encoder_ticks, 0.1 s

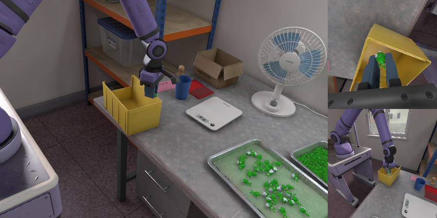R joints -15 45 -15 110 23 27 45, 803 -43 162, 1 -1 -100, -89 -46 0, 14. Camera 206 -763 746, 56 60 -57, 77 -63 9
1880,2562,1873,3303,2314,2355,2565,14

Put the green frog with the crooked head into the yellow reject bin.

1826,2566,1849,3311,2354,2357,2662,0
